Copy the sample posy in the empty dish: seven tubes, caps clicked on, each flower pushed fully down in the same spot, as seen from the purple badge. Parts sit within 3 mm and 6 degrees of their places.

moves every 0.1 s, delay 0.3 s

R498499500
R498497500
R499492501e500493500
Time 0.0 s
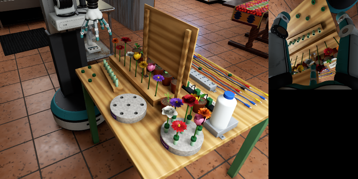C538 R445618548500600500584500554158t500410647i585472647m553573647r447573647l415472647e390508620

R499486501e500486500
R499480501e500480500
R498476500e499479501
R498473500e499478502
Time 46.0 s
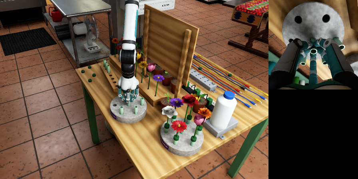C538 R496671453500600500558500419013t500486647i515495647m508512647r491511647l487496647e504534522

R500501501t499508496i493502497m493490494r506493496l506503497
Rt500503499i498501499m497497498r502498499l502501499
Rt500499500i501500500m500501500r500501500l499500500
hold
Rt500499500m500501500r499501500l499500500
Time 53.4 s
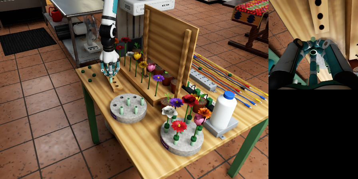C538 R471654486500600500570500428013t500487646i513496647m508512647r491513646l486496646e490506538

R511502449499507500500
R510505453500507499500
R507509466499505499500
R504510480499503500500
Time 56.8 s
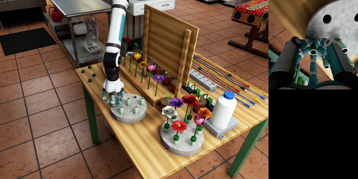C538 R477673453500600500557500418023t500481646i518494647m512515646r488517646l481494646e494538523

R500476502t500498500
R499471508500499500500r499501500
R497473516500498500500
R494479531500496500500
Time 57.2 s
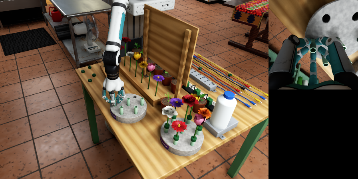C538 R477670453500600500557500418029t500477646i521493646m513518646r487518646l479493646e494536523

R491486544500494500500
R489491552501493500500
R488494554501494500500
R488497554500494500500
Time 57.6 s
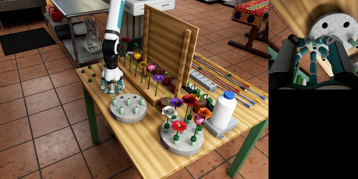C538 R476660462500600499560499420031t500477646i523493646m514519646r487519646l478493646e494523527

R489499554500494500500
R489499554501493500500
R489499554501493500500
R489499554500494501500
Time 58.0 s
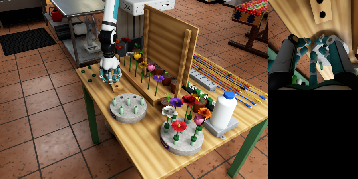C538 R470658487500600499568499427031t500477646i523493646m514519646r486519646l478493646e488508537

R488499554500494501500
R488499554501493500500
R489499554501493500500
R489500553500494500500
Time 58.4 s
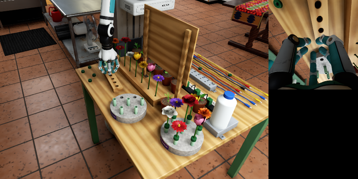C538 R465658510500600499575500434031t500477646i523493646m514519646r486519646l478493646e482501544

R489502553500494500500
R489506552501494500500
R490509547501494500500
R493512534500495500500
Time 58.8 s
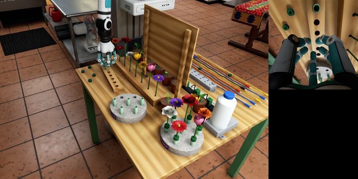C538 R460659532500600499581499442031t500477646i523493646m514519646r486519646l478493646e475497553

R496513521500497501500
R499508510
hold
R501500500500500500500
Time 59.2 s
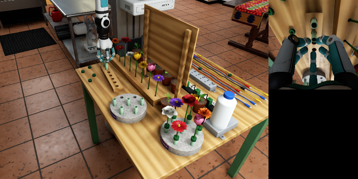C538 R457663547500600500585500447031t500477646i523493646m514519646r486519646l478493646e468499557

hold
R501501500
R500508501
R500516501
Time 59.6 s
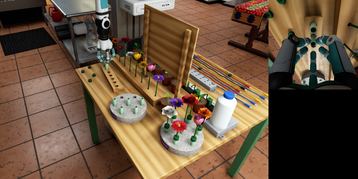C538 R457664548500600500585500448031t500477646i523493646m514519646r486519646l478493646e465501557

R501519501
R501517500
R501510500
hold
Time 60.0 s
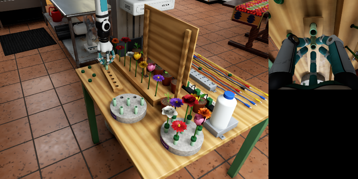C538 R457670548500600500585500448031t500477646i523493646m514519646r486519646l478493646e463506554

hold
Rt500501500i499500500m499499500r501499500l501501500
Rt500505500i496501500m497497500r502496500l504502500
hold
Rt500505500i496502500m497496500r503496500l504501500
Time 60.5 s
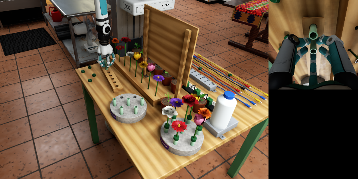C538 R457673548500600500585500448031t500477646i523493646m514519646r486519646l478493646e462509553

Rt500505500i495502500m498496500r503496500l504501500
Rt500504500m498496500r503496500l504501500
Rt500505500i495501500m497496500r503496500l504501500
Rt500505500i495501500m497496500r503496500l504501500
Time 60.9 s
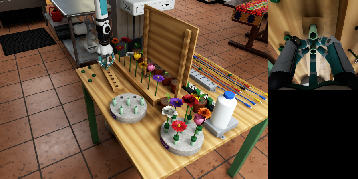C538 R457673548500600500585500448020t500483646i518494647m511515646r489514647l483494646e462509553

Rt500499500i499500500m499500500r500500499l504502500
Rt500499499m500500499r500500499l503501500
Rt500505497i494502496m496494496r505494496l504501497
Rt500509496i489504494m493490494r508490494l509503494
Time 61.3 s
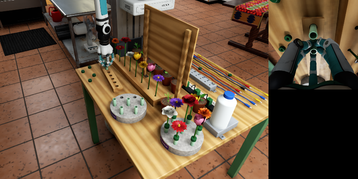C538 R457673548500600500585500448015t500485648i515495648m510513648r491513648l486495647e462508553

Rt500511495i486505492m491488492r509488492l512504492
Rm491489493
Rr509489493
hold
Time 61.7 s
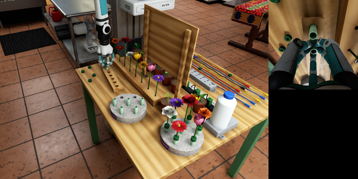C538 R457673548500600500585500448013t500486647i515495647m510512647r491512647l487496646e462509553

Ri487504493l510504494
R500498501
R500487501
R501476499
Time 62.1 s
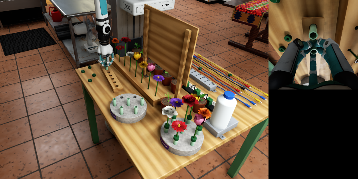C538 R457673548500600500585500448013t500487646i514496647m509512647r491511647l488496646e462509553

R505471494
R510472487500501500500
R518477473500502500500
R525483460500502500500
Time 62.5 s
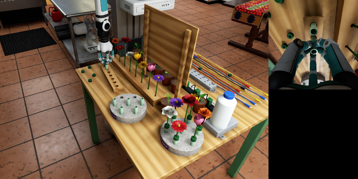C538 R457666548500600500585500448013t500487646i514496647m509513647r491511647l487496646e464504555

R530489453500502500500
R531492451500503499500
R530494452500503499500m491488492r510489492l509503495
R530495452500503499500
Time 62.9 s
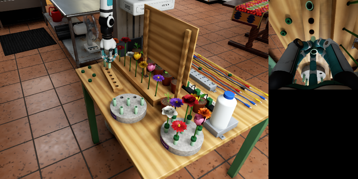C538 R467657532499600500584501445013t500487646i514496647m509512647r491511647l487496646e480495552

R530496452500502500500
R530496452499502500500
R530495452499503499500
R530495453500503499500
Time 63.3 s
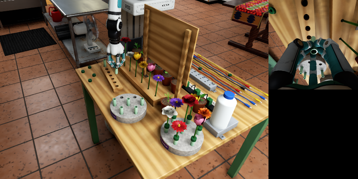C538 R480655511499600501581501442013t500487647i514495647m509512647r491511647l487496646e492497544

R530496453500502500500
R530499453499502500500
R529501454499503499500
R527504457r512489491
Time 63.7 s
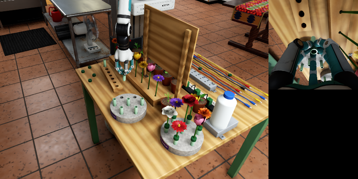C538 R492654490499600501579501439013t500487647i514495647m509512647r491511647l487496646e502502538

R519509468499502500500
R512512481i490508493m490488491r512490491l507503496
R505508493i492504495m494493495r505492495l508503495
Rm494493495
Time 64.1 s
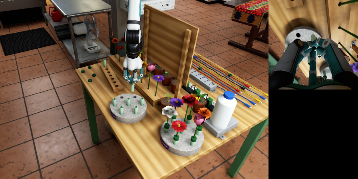C538 R503656472499600500577501436004t500491645i510496645m507509645r495508645l490497644e508510531

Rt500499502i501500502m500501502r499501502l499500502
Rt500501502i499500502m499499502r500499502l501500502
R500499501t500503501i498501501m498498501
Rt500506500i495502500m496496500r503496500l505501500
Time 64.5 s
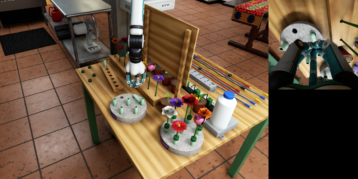C538 R505658470499600500577500436004t500491645i510497645m507509645r495508645l490497645e509513530

Rt500500499i499500499m499499499r501498501l501500499
R500501501500502500500t500495499i502499499m501502499r497503499l497499499
R500504501500505499500t500489500i506498498m503505498r495506498l494498498
R500506501500506499500t500489499i509497499m505507498r494509498l492497499
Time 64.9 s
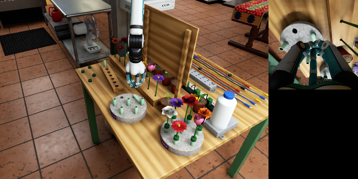C538 R505658470500600500577500436006t500490648i511497648m507510649r494509648l489497648e509513530

R499506501500507500500t500490499i511497500m506509500r493510500l490497500
R499506501500507500500t500490499i512496500m507510500r493510500l489496500
R500506501500506500500t500490500i511496501m507510501r493510501l488496501
R500506501500506500500t500492500i509497500m506508500r494508500
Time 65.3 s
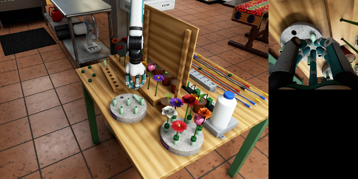C538 R505661470500600500571500430025t500478647i519494646m512516646r489516646l481494646e509515529

R500506501500506500500t500495500l494498500
R500506501500506500500l497499500
R500506501499506500500
R500505501499506500500
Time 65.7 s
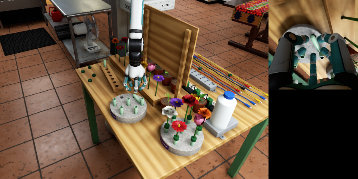C538 R505664470500600500564500423048t500468647i530490646m519526646r481526647l470490647e509517528

R500506501500506500500
R500506501500507500500
R500506501500507500500
R500505501500506500500
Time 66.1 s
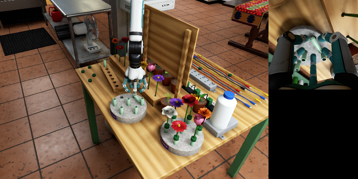C538 R505666470500600500557500418050t500467647i531490646m519527646r481527646l469490647e509519527

R500505501500505500500
hold
R500500501500501500500
hold
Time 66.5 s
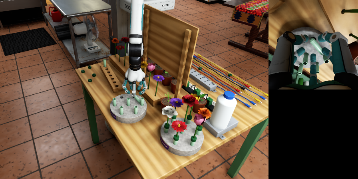C538 R505669470500600500550500413050t500467647i531490646m519527646r481527646l469490647e509521526

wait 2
R499506502
R499513502
R499516501
R500513500
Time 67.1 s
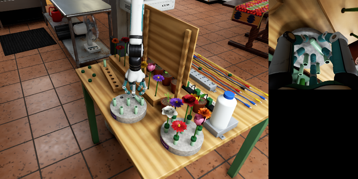C538 R505670470500600500548500412050t500467647i531490646m519527646r481527646l469490647e509522526

R500508501
hold
hold
Rt500502500i499501500m499499500r501499500l502501500
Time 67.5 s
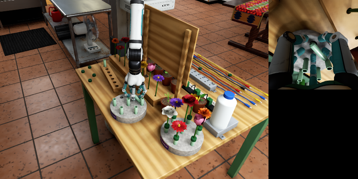C538 R504676470500600500548500413050t500467647i531490646m520527646r481527646l469490647e508527524

Rt500505500i496502500m497496500r503496500l505502500
Rt500505500
Rt500505500i496501500m497496500r503496500l505502500
Rt500505500i496501500m497496500r503496500l505502500
Rt500505500i496501500m497496500r503496500l505501500
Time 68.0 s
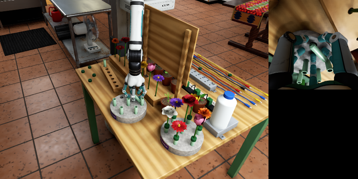C538 R504676470500600500548500413047t500469647i530490646m519526647r481526647l470490647e508527524

Rt500505500i496501500m497496500r503496500l505501500
Rt500505500i495501500m500501500r500501500l505501500
Rt500505500l505502500
Rt500505500i495501500l506502500
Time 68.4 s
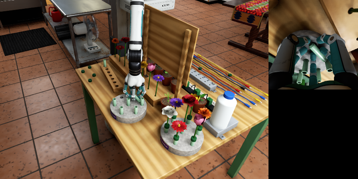C538 R504676470500600500548500413035t500476647i526492646m516521647r484521647l476493647e508527524

Rt500505500i495502500l506502500
Rt500500499i495502500l506502500
Rt500499500i495502500l506502500
Ri495502500l501500499
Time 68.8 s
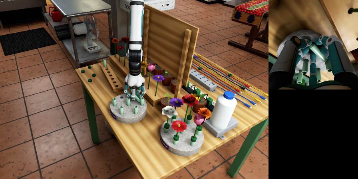C538 R504676470500600500548500413033t500481647i521493647m516522647r484522647l482494647e508527524

Ri499500499m499498499r501498499l503501498
Rt500504498i494502496m496494497r504494497l508503495
Rt500507496i490503494m493491495r507491495l512504493
Rt500508495i488504493m492490494r508490494l514505492
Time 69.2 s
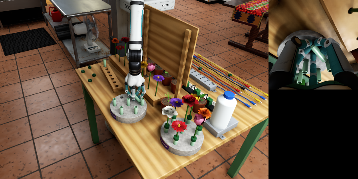C538 R504676470500600500548500413033t500482647i516495648m516522647r484522647l486495648e508527524

Rm492492495r507493496
Rt500506497i488503493m492494496r506496497l514503492
Rt500505498i488502494r506497498l514502493
Ri488501494l513501493
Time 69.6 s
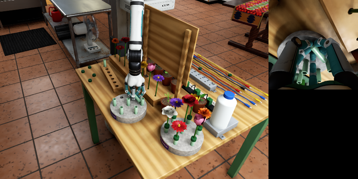C538 R504676470500600500548500413024t500485645i515496646m515517645r486516644l487497646e508527524

Rl514501493
R500498501r507498497
R498495505
R496491509499499500500
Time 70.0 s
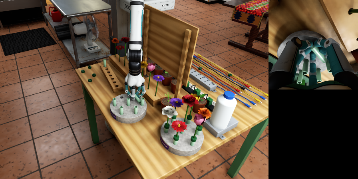C538 R504676470500600500548500413023t500485645i515496646m515517645r486516645l487497646e508527524

R494486512500497500500
R493481513500494500500i487500493m491496496l514500492
R490482512500491500500
R488487509500489500500
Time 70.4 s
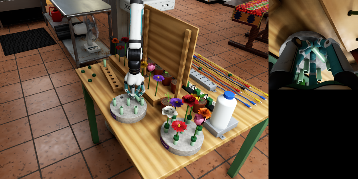C538 R503674472500600500549500413023t500485645i515496646m515517645r486516644l488497647e507523525

R484492506500487500500
R480495505500485500500
R476498504500483500500r508499498l515499492
R475500503500482500500
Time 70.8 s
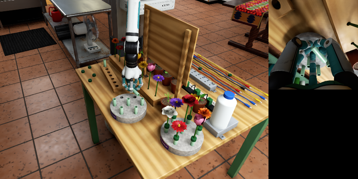C538 R499668476500600500559500419023t500485645i515496646m515517645r486516644l488497646e505518527

R475500502500481501500
R475500502500481501500
R475500502500482500500
R475500502500482500500i487499494
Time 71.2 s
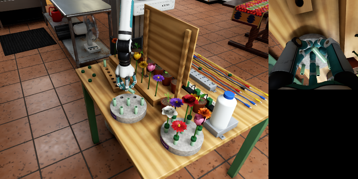C538 R490667477501600500577499436023t500485645i515496646m515517645r486517645l488496646e499517529

R475500502500482501500
R476500503500481501500
R476500502500481500500i487500493m490497497l516499492
R475500502500482500500
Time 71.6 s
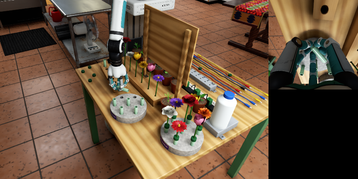C538 R478668478500600500593500463023t500485645i515495646m515517645r486517645l488496646e492519530

R475500503500482500500
R476500502500482500500
R477502502500482500500
R478504502499482501500m490496496r509499498l516498491
